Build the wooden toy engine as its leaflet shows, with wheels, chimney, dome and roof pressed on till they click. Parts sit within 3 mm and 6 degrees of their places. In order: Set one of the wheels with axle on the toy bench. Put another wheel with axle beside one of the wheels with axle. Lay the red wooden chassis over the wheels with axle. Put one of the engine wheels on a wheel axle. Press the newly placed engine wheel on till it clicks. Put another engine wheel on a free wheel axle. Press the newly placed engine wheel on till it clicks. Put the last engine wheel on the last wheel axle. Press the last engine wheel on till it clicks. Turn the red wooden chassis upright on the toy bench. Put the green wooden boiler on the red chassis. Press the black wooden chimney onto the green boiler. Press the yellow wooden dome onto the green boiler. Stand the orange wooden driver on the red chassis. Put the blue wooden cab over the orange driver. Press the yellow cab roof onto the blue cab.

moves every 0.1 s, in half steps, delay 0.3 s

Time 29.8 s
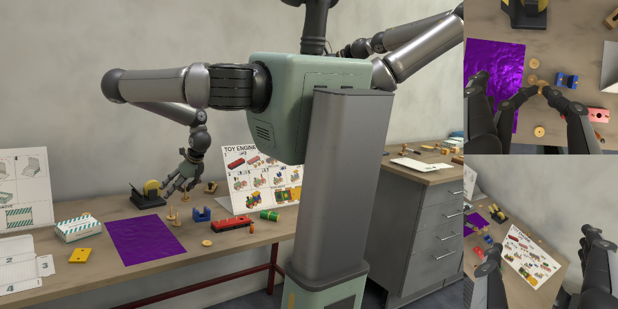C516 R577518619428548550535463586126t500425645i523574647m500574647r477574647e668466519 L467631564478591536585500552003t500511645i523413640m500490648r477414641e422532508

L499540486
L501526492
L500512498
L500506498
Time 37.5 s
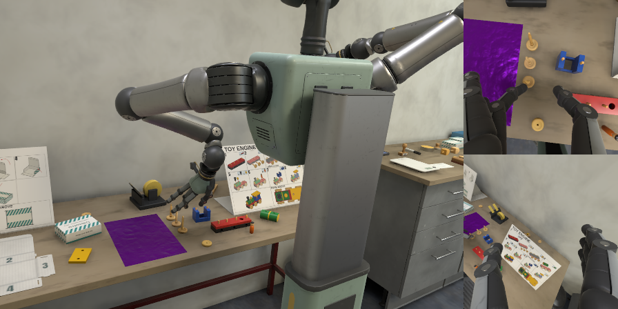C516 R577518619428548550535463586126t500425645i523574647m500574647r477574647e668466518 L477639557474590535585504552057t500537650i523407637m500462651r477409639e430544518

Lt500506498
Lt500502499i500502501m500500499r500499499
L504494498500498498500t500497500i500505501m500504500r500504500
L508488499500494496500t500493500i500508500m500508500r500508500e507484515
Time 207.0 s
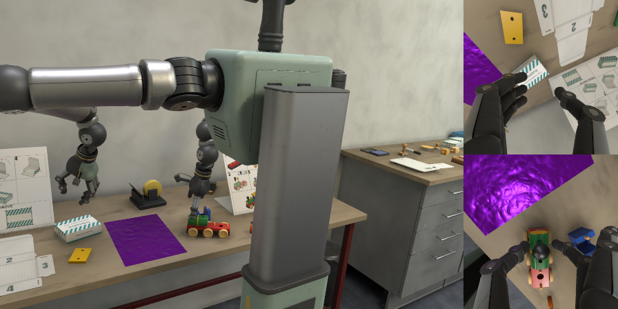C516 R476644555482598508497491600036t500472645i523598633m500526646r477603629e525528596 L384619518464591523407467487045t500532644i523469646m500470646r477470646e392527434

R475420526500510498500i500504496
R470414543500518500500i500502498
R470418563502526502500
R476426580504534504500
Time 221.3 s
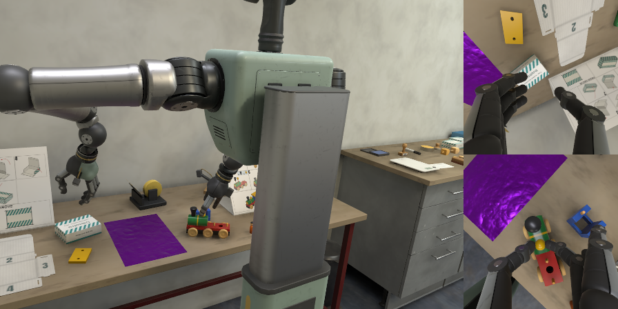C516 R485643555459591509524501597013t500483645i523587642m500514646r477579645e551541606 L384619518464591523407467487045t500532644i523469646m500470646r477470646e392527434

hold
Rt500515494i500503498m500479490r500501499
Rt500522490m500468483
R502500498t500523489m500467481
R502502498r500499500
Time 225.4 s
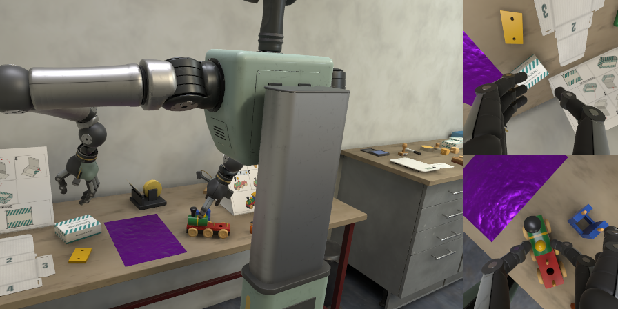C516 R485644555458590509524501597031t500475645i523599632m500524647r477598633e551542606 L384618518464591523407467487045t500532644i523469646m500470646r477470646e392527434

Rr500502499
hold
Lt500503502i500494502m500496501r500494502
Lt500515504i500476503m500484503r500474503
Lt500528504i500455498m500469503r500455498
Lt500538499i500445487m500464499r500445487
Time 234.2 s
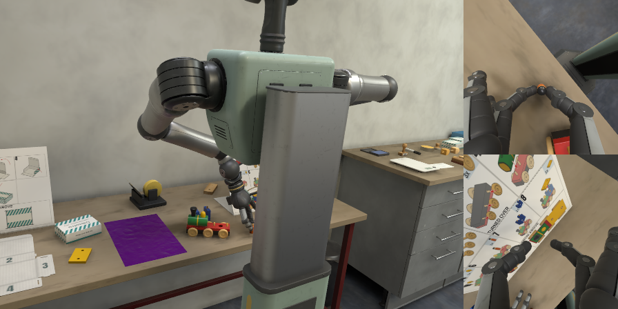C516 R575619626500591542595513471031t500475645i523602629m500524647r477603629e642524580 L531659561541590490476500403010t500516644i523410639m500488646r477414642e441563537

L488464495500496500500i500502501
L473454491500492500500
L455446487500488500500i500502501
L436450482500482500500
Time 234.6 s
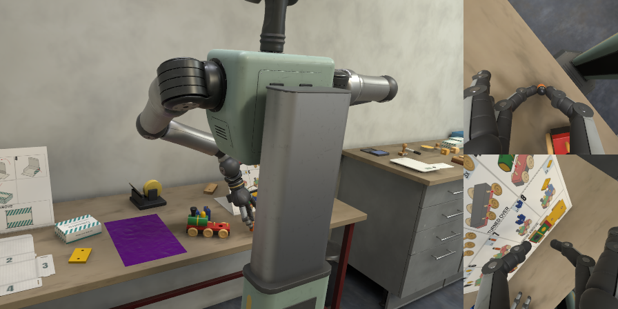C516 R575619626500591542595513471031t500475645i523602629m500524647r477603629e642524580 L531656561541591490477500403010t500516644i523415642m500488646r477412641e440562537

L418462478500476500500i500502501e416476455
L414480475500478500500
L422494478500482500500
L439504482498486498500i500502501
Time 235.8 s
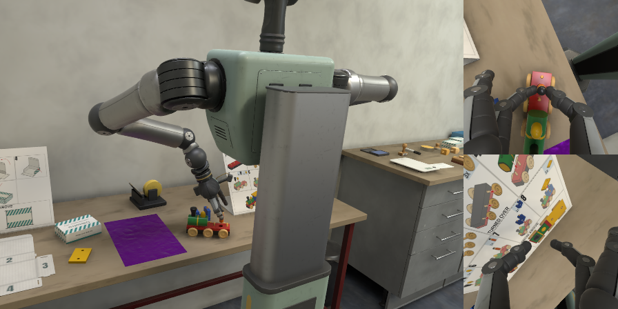C516 R575619626500591542595513471031t500475645i523602629m500524647r477603629e642524580 L501646554543590501503500400010t500516644i523419644m500488646r477412641e410556517

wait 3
L498500498
L498504496
L498506496500500502500
L498508496
L498510498502500502500
L498510496
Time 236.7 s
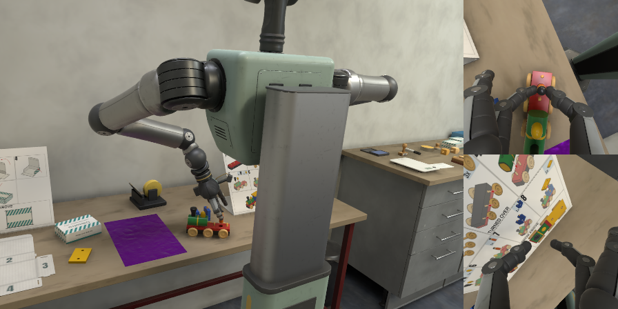C516 R575619626500591542595513471031t500475645i523602629m500524647r477603629e642524580 L501647554543590501503500400010t500516644i523419644m500488646r477412641e410556517

L498508496500500502500
L498506498
L500504498
L500504498
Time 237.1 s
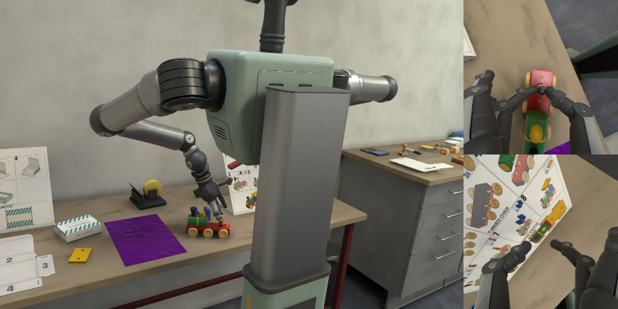C516 R575619626500591542595513471031t500475645i523602629m500524647r477603629e642524580 L501649554541591502503500400010t500516644i523419644m500488646r477412641e411557517

L498504498e502496504
L498506498
L500498498
L500496496
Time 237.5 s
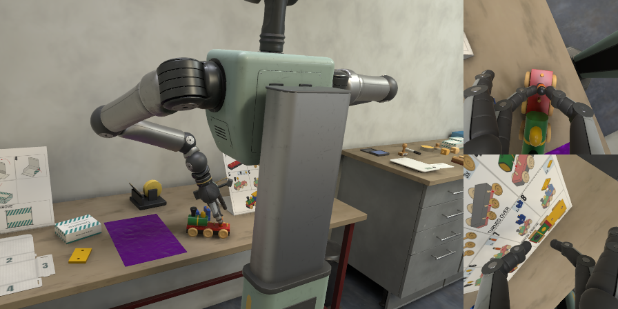C516 R575619626500591542595513471031t500475645i523602629m500524647r477603629e642524580 L501650554541591501503500400010t500516644i523419644m500488646r477412641e411558517

hold
hold
hold
hold
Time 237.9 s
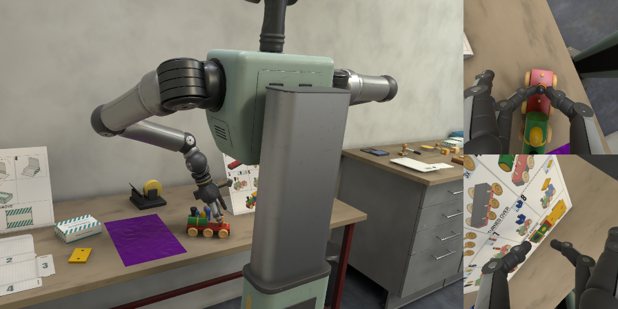C516 R575619626500591542595513471031t500475645i523602629m500524647r477603629e642524580 L501650554541591501503500400009t500515644i523419644m500488646r477412641e411557518

L498496498504500500500t500497500m500508497
L498494496506500501500t500499500i500499499m500505498r500497498
L499496494512500501500i500496497r500495497
L499498494518500502500i500494496r500495496
L498498496t500497499i500493496r500496497
L498498498504500500500
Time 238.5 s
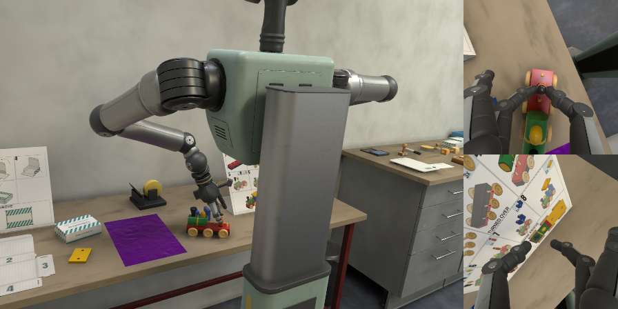C516 R575619626500591542595513471031t500475645i523602629m500524647r477603629e642524580 L501650554540591504503503400010t500516645i523419644m500488646r477410640e411557517

hold
Li500498499r500496497
hold
hold
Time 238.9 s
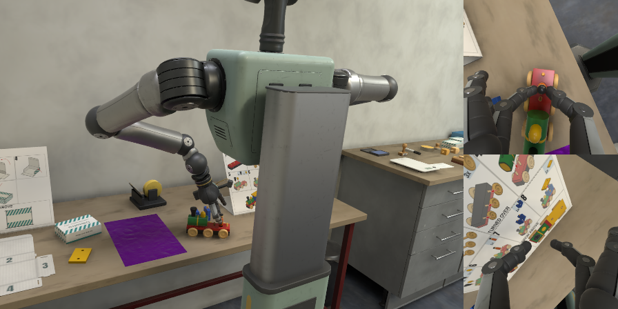C516 R575619626500591542595513471031t500475645i523602629m500524647r477603629e642524580 L500650554540591511503510401010t500517645i523412640m500488646r477409638e409558514

hold
L500500496
L500502496502500498500
L500504498
L498506498500500500500
L500506498
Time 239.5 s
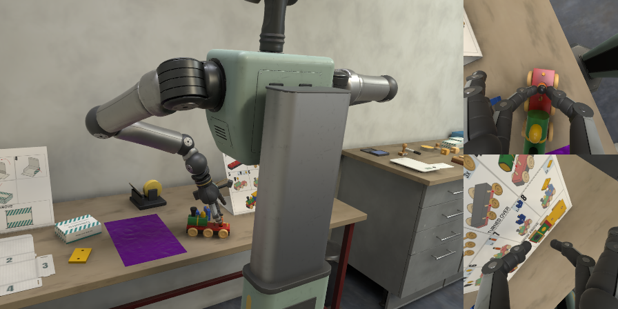C516 R575619626500591542595513471031t500475645i523602629m500524647r477603629e642524580 L500650554540591511503510401010t500517645i523410639m500488646r477407637e409558514

L500506498
L500504498
L498504498
hold
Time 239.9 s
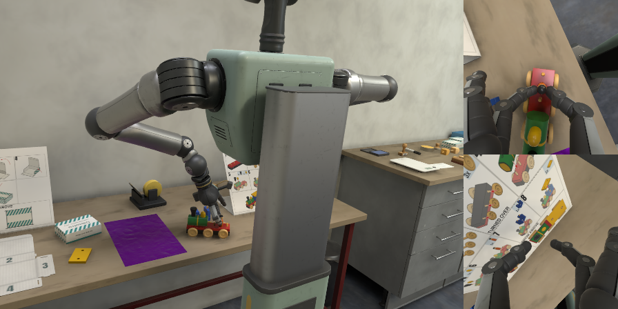C516 R575619626500591542595513471031t500475645i523602629m500524647r477603629e642524580 L500651554540591511503511401010t500517645i523410639m500488646r477407637e409559513

L498502498
L500502498
hold
hold
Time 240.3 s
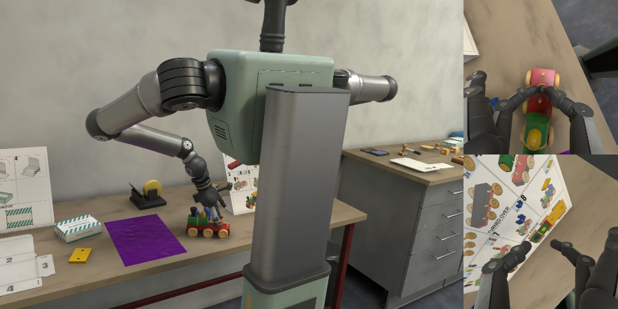C516 R575619626500591542595513471031t500475645i523602629m500524647r477603629e642524580 L500652554540591511503511401010t500517645i523410639m500488646r477407637e409560513

hold
Lt500498499m500502499r500499499
Lt500501500m500501500r500499500
Lm500499500
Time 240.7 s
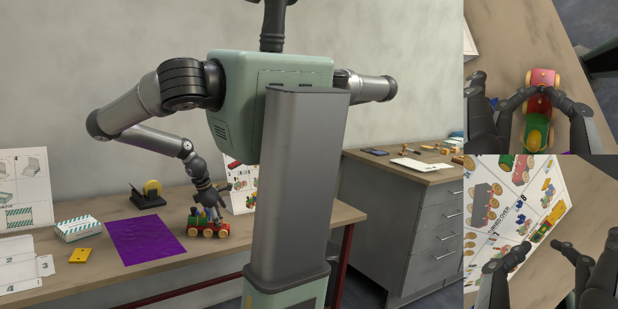C516 R575619626500591542595513471031t500475645i523602629m500524647r477603629e642524580 L501653554540591511503511401010t500517645i523410639m500488646r477407637e409560513

Lt500501500r500499499
Lt500501500m500499500r500499500
Lt500502500m500499500
Lt500505500i500499499m500495500
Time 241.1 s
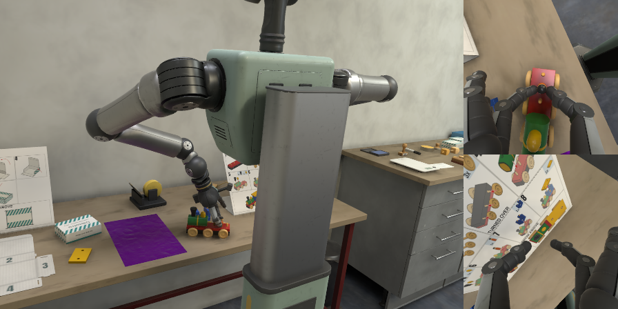C516 R575619626500591542595513471031t500475645i523602629m500524647r477603629e642524580 L501653554540591511503511401013t500518645i523410639m500487647r477407637e409560513

Lt500506500i500494495m500492500r500496497
Lt500504500i500491493r500492494
Li500491494
Lm500498500
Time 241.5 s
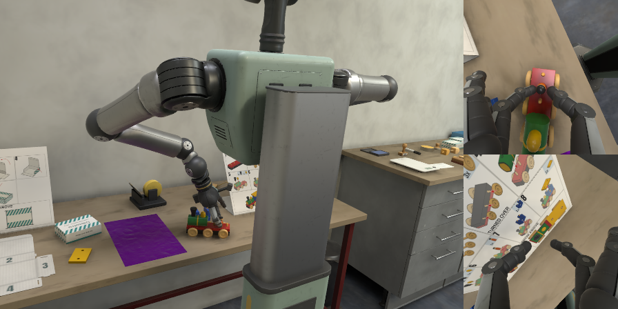C516 R575619626500591542595513471031t500475645i523602629m500524647r477603629e642524580 L501653554540591511503511401018t500520645i523410638m500484647r477408638e409560513

Li500496497r500496496
hold
Lr500496496
Li500499499r500498498
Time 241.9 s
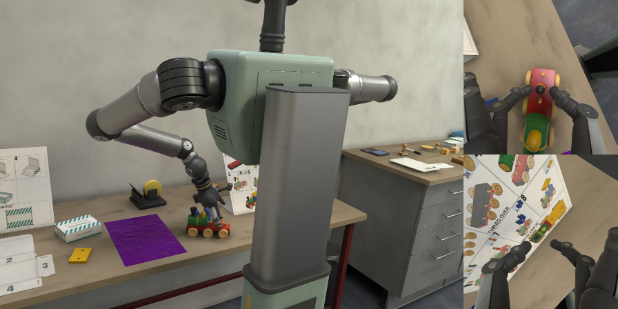C516 R575619626500591542595513471031t500475645i523602629m500524647r477603629e642524580 L500653554540591511503511401027t500523645i523398630m500478647r477402633e409560513

Lr500495496
hold
L498496496r500494494
L498492496i500498498r500497497
L500482498r500497497
L500470500
L491460507500496500500t500503500m500497500
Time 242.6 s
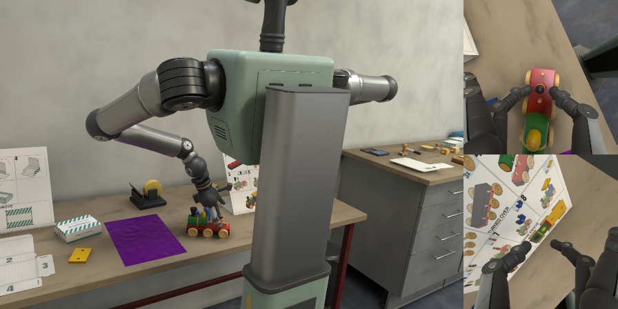C516 R575619626500591542595513471031t500475645i523602629m500524647r477603629e642524580 L500652554540591511503511401027t500523645i523399631m500478647r477400631e409560513

L480452516498492500500t500507500m500493500
L469452531496486498500t500510500m500490500
L451460549494480497500t500511500m500489500
L440476560492474497500t500512500m500489500
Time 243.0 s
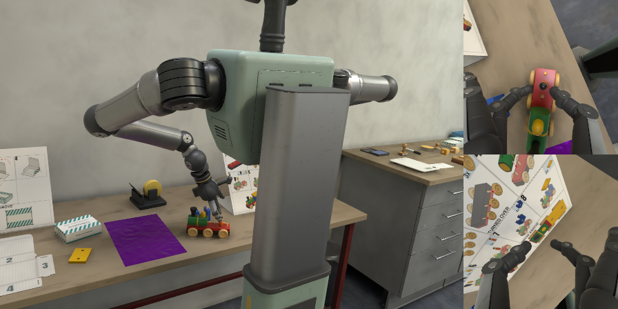C516 R575619626500591542595513471031t500475645i523602629m500524647r477603629e642524580 L499646555540591512505511401030t500525645i523399631m500477647r477400631e408557513

L435490568492470495500m500492500e492482499
L437504564492470495500e496490500
L444514555494474497500e502498504
L460518540496482498500
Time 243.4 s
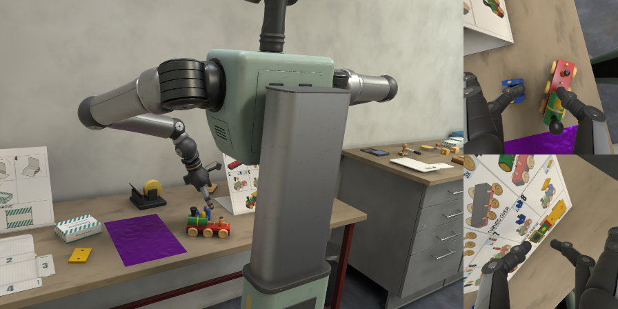C516 R575619626500591542595513471031t500475645i523602629m500524647r477603629e642524580 L488639567539591514522505403054t500537645i523399631m500464647r477399631e404551512

L475518526498490498500
L484514515500494500500
L491510507
L496506500
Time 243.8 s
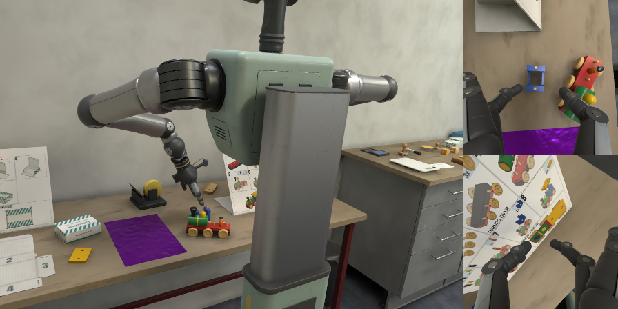C516 R575619626500591542595513471031t500475645i523602629m500524647r477603629e642524580 L478642578539591516538500408061t500540645i523399631m500462647r477399631e404550513

hold
hold
hold
hold
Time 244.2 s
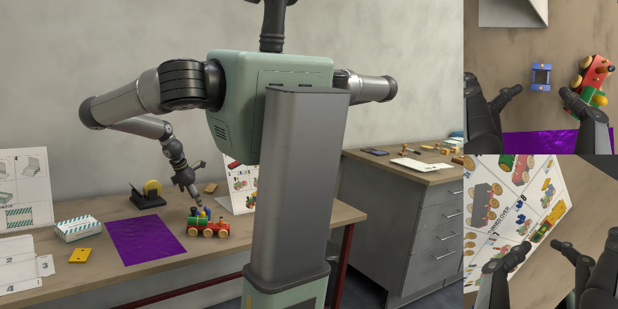C516 R575619626500591542595513471031t500475645i523602629m500524647r477603629e642524580 L476644580539591517540500408061t500540645i523399631m500462647r477399631e405552513

hold
L498504498
L498510498
L500522498
L500532498t500498500i500498498m500502500r500498498
L500540498t500496499i500499499m500505499r500499499
L500542496t500499500i500498498m500501500r500498498
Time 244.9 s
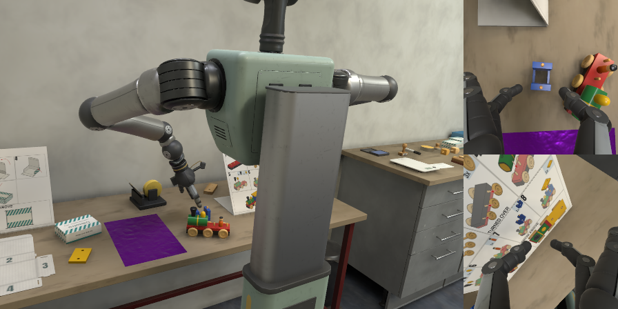C516 R575619626500591542595513471031t500475645i523602629m500524647r477603629e642524580 L476645580539591517540500408061t500540645i523399631m500462647r477399631e405552513

L500538496500500500500r500496497
L498528498i500497497
L500516498r500498498
L500506498
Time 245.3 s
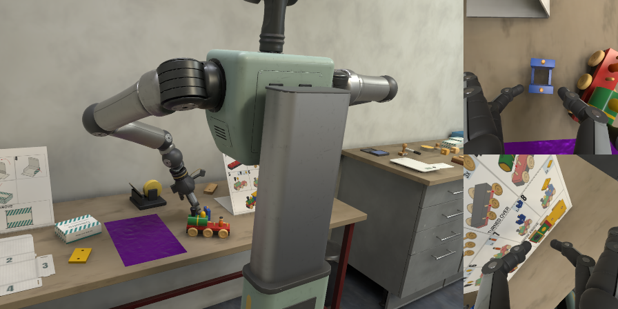C516 R575619626500591542595513471031t500475645i523602629m500524647r477603629e642524580 L476654580539591517540500408056t500538645i523400631m500464646r477400632e407557513

L500502498
hold
hold
Lt500498500i500498498m500502500
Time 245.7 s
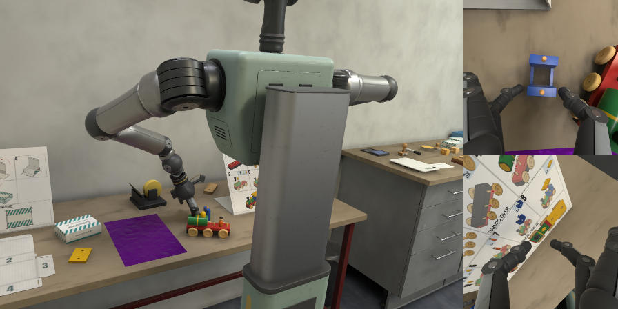C516 R575619626500591542595513471031t500475645i523602629m500524647r477603629e642524580 L476658580539591517540500408058t500539645i523400631m500463647r477398629e409559513

Lt500495500m500505500
Lt500492500m500509500
Lt500489500m500511500
Lt500498500m500502500
Lt500492498i500498498m500512497r500502502
Lt500483495i500501501m500526491r500506505
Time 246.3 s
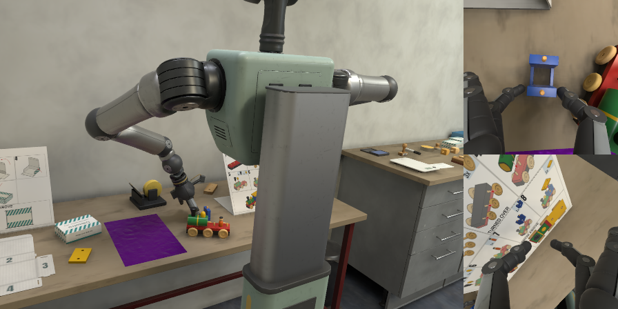C516 R575619626500591542595513471031t500475645i523602629m500524647r477603629e642524580 L476659580539591517540500408050t500535645i523400632m500467647r477398629e409559513

Lt500474491i500504503m500538483
Lt500474491i500506504m500537483r500506505
Lt500472490i500506505m500538482r500506505
Lt500473490i500507504r500507505
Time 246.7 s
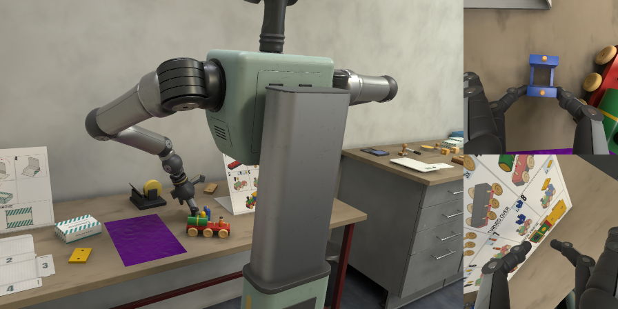C516 R575619626500591542595513471031t500475645i523602629m500524647r477603629e642524580 L476659580539591517540500408039t500530645i523401633m500474646r477399631e409559513

Li500507504r500507505
Li500507504
L498496498i500507504r500505503
L498492498i500507504r500503502
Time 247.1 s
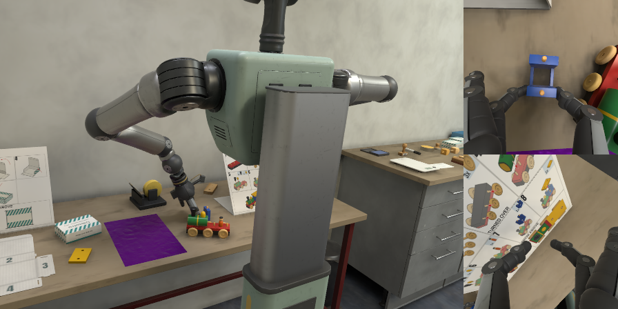C516 R575619626500591542595513471031t500475645i523602629m500524647r477603629e642524580 L476659580539591517540500408037t500529644i523408638m500474646r477407637e409559513

L500482496e497486506
L503460494500504500500i500504502r500502501
L505440490500510500500i500503501r500501500
L517422476500518500500
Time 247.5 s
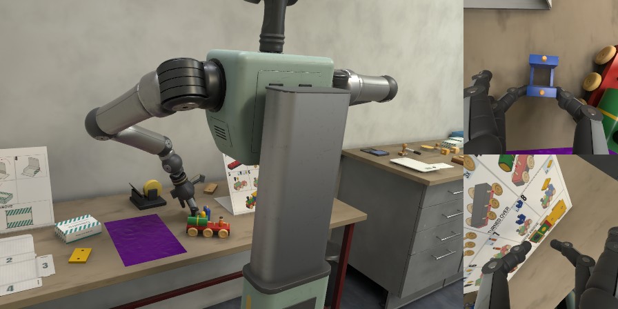C516 R575619626500591542595513471031t500475645i523602629m500524647r477603629e642524580 L476658580539591517540500408037t500529644i523417643m500474646r477413641e409559513

L528412461500526502500r500502501
L542424440498532502500r500504502e491456513
L553444427498536500500e497468514
L556470425498534500500e503486512
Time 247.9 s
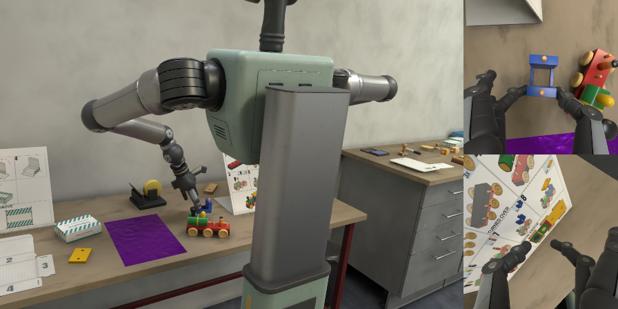C516 R575619626500591542595513471031t500475645i523602629m500524647r477603629e642524580 L478646578540591514533500406037t500529644i523422645m500474646r477415642e406552513

L551492431500528500500r500503501
L537504447500520498500
L526512460498512498500r500503501
L512512477
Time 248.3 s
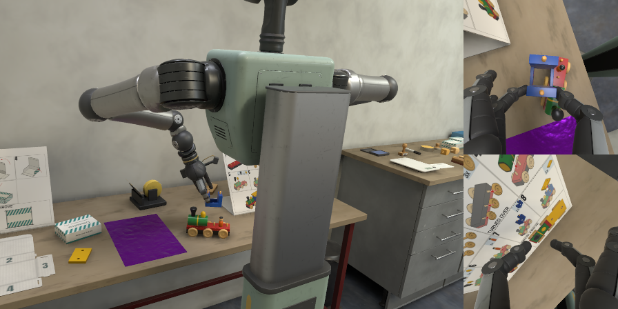C516 R575619626500591542595513471031t500475645i523602629m500524647r477603629e642524580 L488634563541591503509500400037t500529644i523422645m500474646r477418644e404546516

L505508486500502500500
L503504494
hold
hold
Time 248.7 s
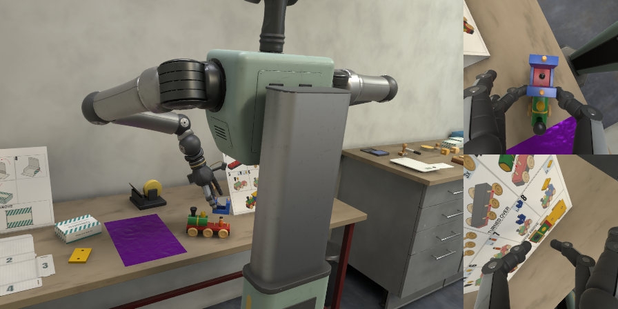C516 R575619626500591542595513471031t500475645i523602629m500524647r477603629e642524580 L495636555542591499499499400037t500529644i523422645m500474646r477422645e406549516

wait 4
L498500498
L498504498
L498512496500498498500
L498516496
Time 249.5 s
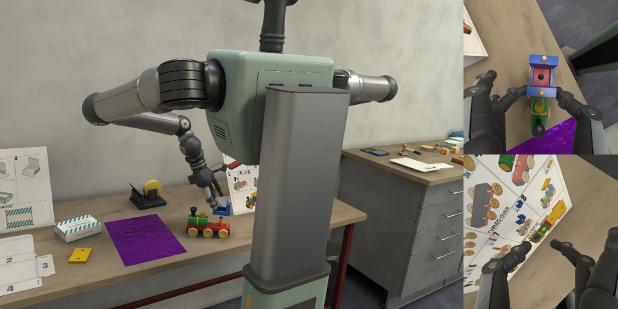C516 R575619626500591542595513471031t500475645i523602629m500524647r477603629e642524580 L495636554542591499498499400037t500529644i523422645m500474646r477422645e406549516

L498520496500500498500
L498524498502500496500
L498522498
L498516496
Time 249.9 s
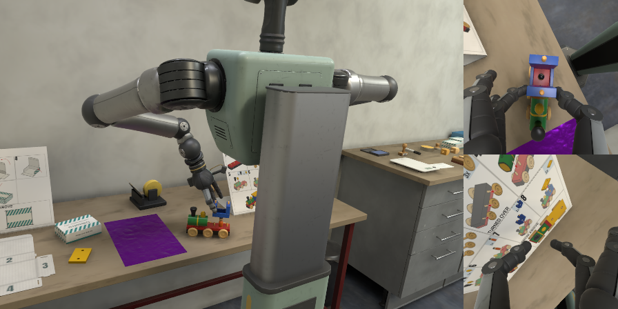C516 R575619626500591542595513471031t500475645i523602629m500524647r477603629e642524580 L495639554542591499499499400037t500529644i523422645m500474646r477422645e406551515

L500508496
L500504498
hold
hold
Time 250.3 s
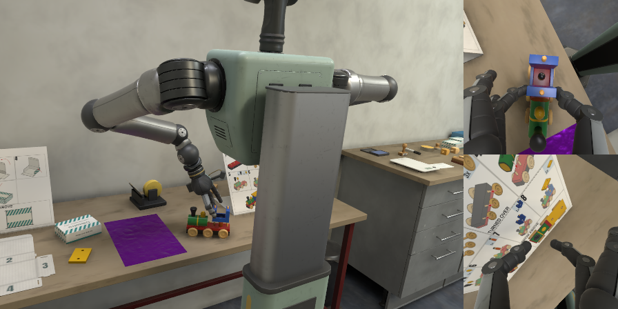C516 R575619626500591542595513471031t500475645i523602629m500524647r477603629e642524580 L495644554544590500499500400037t500529644i523422645m500474646r477422645e406554514

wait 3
L498500498
L500502496500502500500
L500504496
L500504496
L500504496
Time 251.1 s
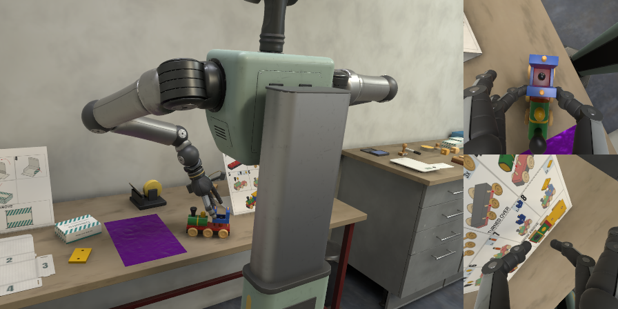C516 R575619626500591542595513471031t500475645i523602629m500524647r477603629e642524580 L495644554544590500499500400037t500529644i523422645m500474646r477422645e406554514

L500504498
L498504498
L498504496
L498506496e503496506
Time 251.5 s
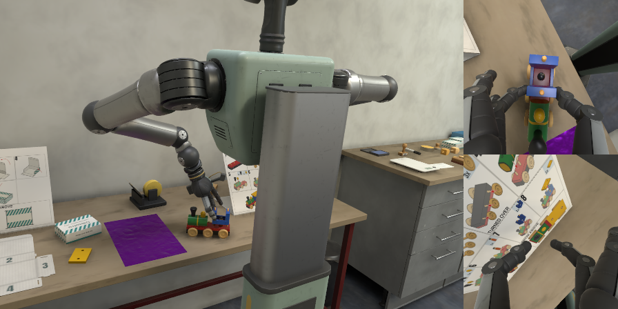C516 R575619626500591542595513471031t500475645i523602629m500524647r477603629e642524580 L495646554544590499498500400037t500529644i523422645m500474646r477422645e407555514

L500508498e503498506
L500508498
L500506498
L498504498
